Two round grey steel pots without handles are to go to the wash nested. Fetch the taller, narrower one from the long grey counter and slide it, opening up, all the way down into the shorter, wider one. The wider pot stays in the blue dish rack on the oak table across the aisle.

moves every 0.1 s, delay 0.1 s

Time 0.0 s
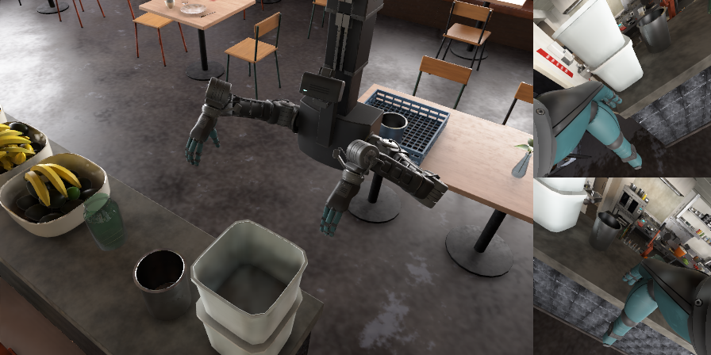C544 R449731526500600500441500420096t515488623i521606624m504606625r487607622e454740616 L551743460500600500560500580096t515512623i521394624m504394625r487393622e637748495

hold
B504500502
B515500506
B530500511
B544500516
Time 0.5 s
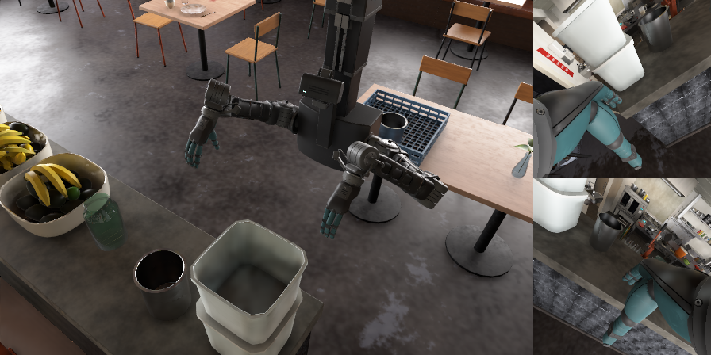C544 R447732519500600500442500419096t515488623i521606624m504606625r487607622e451740609 L550743455500600500558500581096t515512623i521394624m504394625r487393622e636748491

B555499520
B560498522
B561498522
B558497521
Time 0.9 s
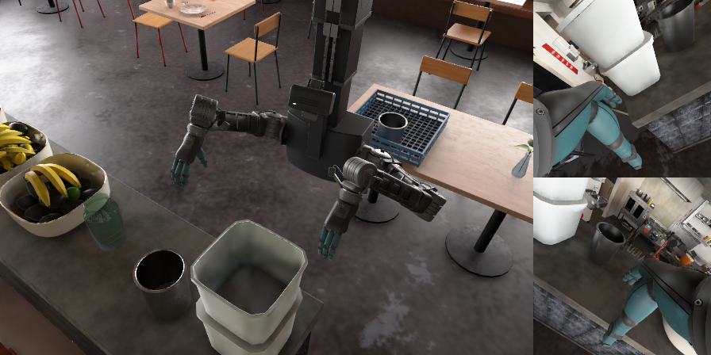C544 R438731491500600500447500415096t515488623i521606624m504606625r487607622e437740582 L545743434500600500553500585096t515512623i521394624m504394625r487393622e629748475

B551496519
B540496515
B525497510
B510499504
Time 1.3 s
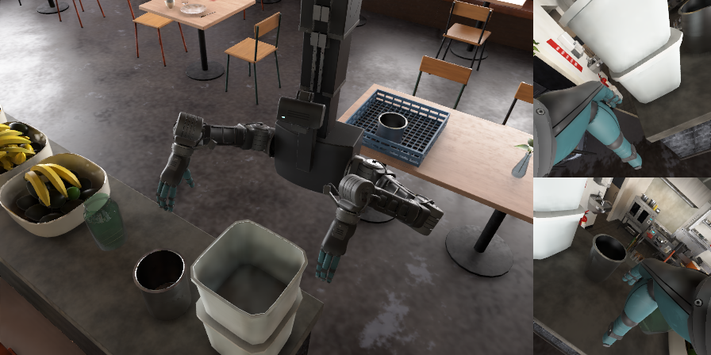C544 R432731471500600500451500413096t515488623i521606624m504606625r487607622e427740562 L542742419500600500549500587096t515512623i521394624m504394625r487393622e624748464

hold
hold
hold
hold
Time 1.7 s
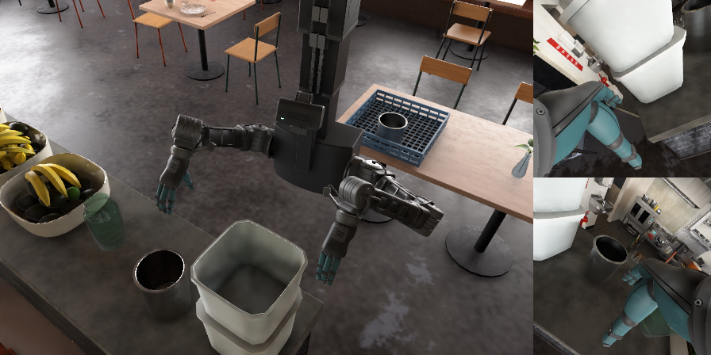C544 R433731472500600500451500413096t515488623i521606624m504606625r487607622e427740562 L542743419500600500549500587096t515512623i521394624m504394625r487393622e624748464

hold
hold
R500499489498499501500t500511501i500489501m500488500r500488500
R499498476495498502500
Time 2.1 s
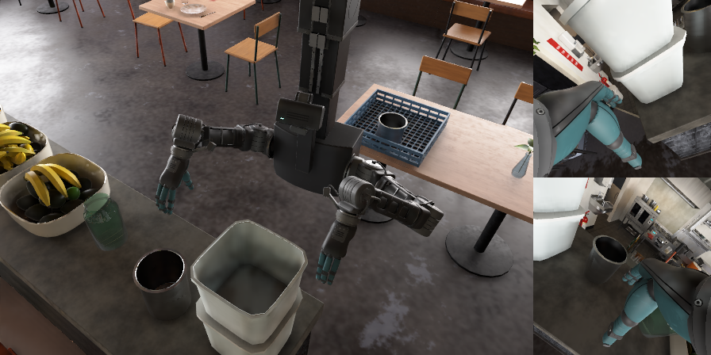C544 R433731470500600499451499413096t515491624i521602625m504603625r487603622e428740561 L542743419500600500549500587096t515512623i521394624m504394625r487393622e624748464

R499498464491497504500t500513501i500487500m500488500r500489500
R499499457488496506500t500512500i500489500m500488500r500489500
R499500452486495507500t500512500i500488500m500488500r500488500
R498502451485494507500t500511500i500488500m500488500r500489500
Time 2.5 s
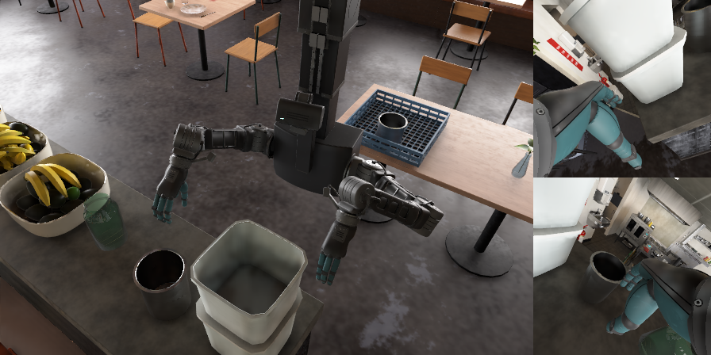C544 R432730452493598483457482412063t515508625i521585625m504586625r488587622e432741554 L542743419500600500549500587096t515512623i521394624m504394625r487393622e624748464

R498507452485494507500t500501500i500499500m500499500
R498514456486495506500t500509499i500496499m500498499r500494500
R499520468490497505500t500503500i500496500m500495500
R500522481494498503500t500504500m500495500r500497500
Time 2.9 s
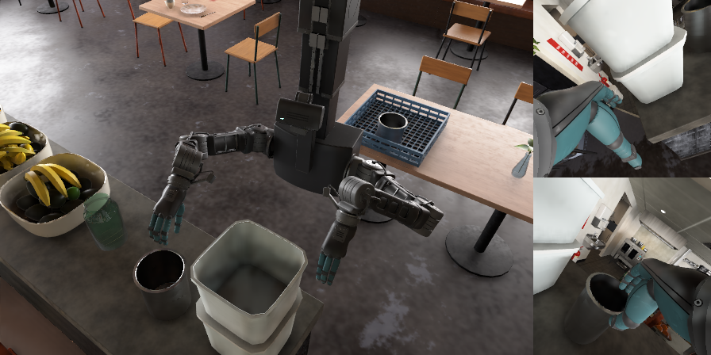C544 R431735434486593465466463414048t515516624i521578625m504580625r488578622e433747549 L542743419500600500549500587096t515512623i521394624m504394625r487393622e624748464

R500515492i500500501m500499500
Rt501514498i500493499m500498499
Rt500501500i500499500m500499500
hold
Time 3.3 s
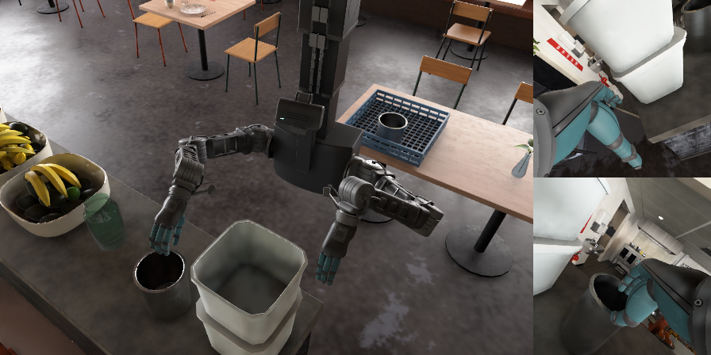C544 R430739432486592463467460414037t516523624i521573625m504577625r488577622e432749549 L542743419500600500549500587096t515512623i521394624m504394625r487393622e624748464

R500502500t499501501i500496501m500496501r500495500
R501509501t500504500i500495500
R501517501i500494500m500495500r500495500
R500522501499500500500t500505500i500493500m500494500r500495500
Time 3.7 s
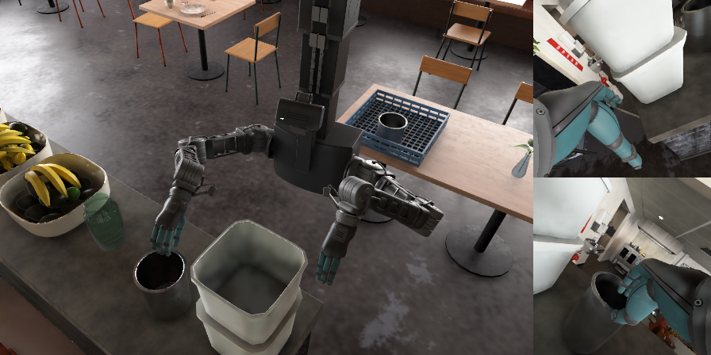C544 R431742432485592463467460414033t515523624i521570626m504573626r488572622e431751550 L542743419500600500549500587096t515512623i521394624m504394625r487393622e624748464

R500523501i500494500m500494500r500495500
R501522501t500504500i500493500m500495500r500495500
R501517500t500504500i500493500m500494500r500494500
R500510500t500504500i500493500m500494500r500494500
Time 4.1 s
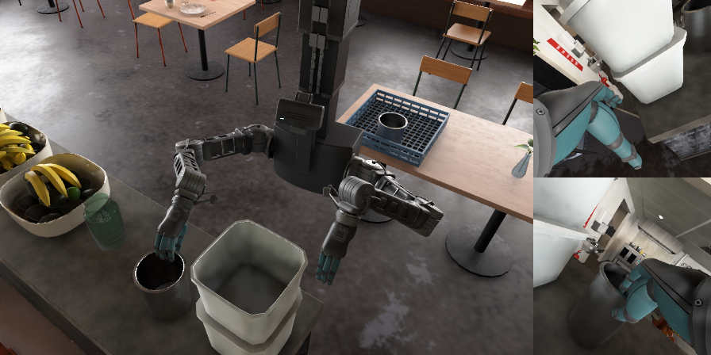C544 R431751432485591462467460415021t515528624i521561626m504565626r488565622e427755552 L542743419500600500549500587096t515512623i521394624m504394625r487393622e624748464

Rt500504500i500493500m500494500r500494500
Rt500504500i500493500m500494500r500499500
R500501500t500505500i500493499m500494500
Rt500505500i500498499m500494500
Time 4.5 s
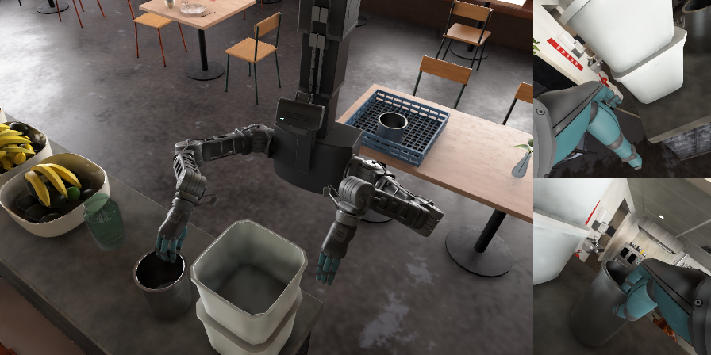C544 R431752432486591462467460415008t515533625i521554626m504557626r488562622e427756553 L542743419500600500549500587096t515512623i521394624m504394625r487393622e624748464

Rt500505500m500494500
Rt500504499i500496499m500499499r500499499
Rt501511496i499490497m500498498r500498499
Rt502518493i499484494m500497497r500497499
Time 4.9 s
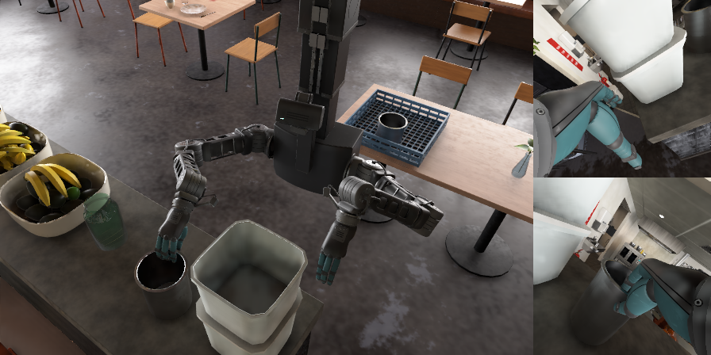C544 R431752432486592462467460415002t515536624i521553626m504553625r488562621e427756553 L542743419500600500549500587096t515512623i521394624m504394625r487393622e624748464

Rt502521491i498485493m500496497
Rt502522491i498486494m500496498r500497499
hold
R500499500r500496499
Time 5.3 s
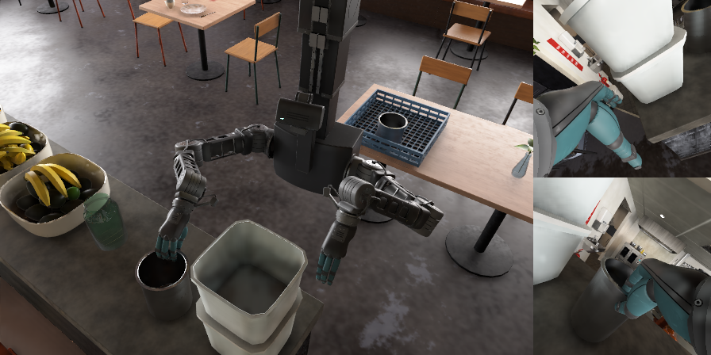C544 R431752432486592463467460415000t515537624i521551625m504551623r487562621e427756552 L542743419500600500549500587096t515512623i521394624m504394625r487393622e624748464

R500498500
R500491500
R500482500
R502472503
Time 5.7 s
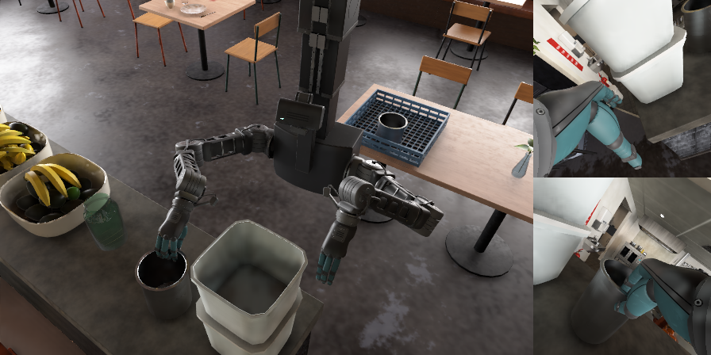C544 R431749432486592463466460414000t515537624i522551625m504551623r487561621e428754552 L542743419500600500549500587096t515512623i521394624m504394625r487393622e624748464

R505467508
R514473519
R522481530
R525490536
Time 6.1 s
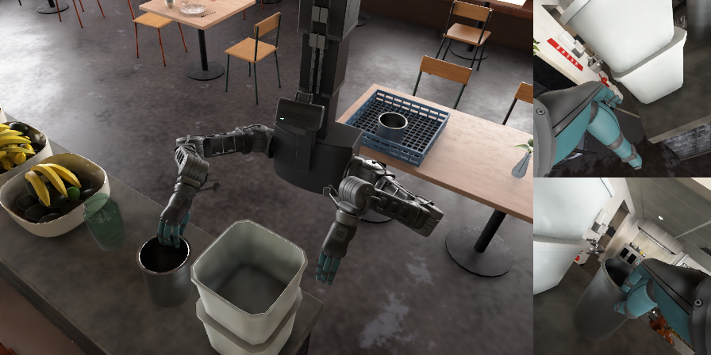C544 R436739439486592463467460415000t515537624i522551625m504551623r487561621e428750555 L542743419500600500549500587096t515512623i521394624m504394625r487393622e624748464

R524494535
R521496530
R517497523
R509498513
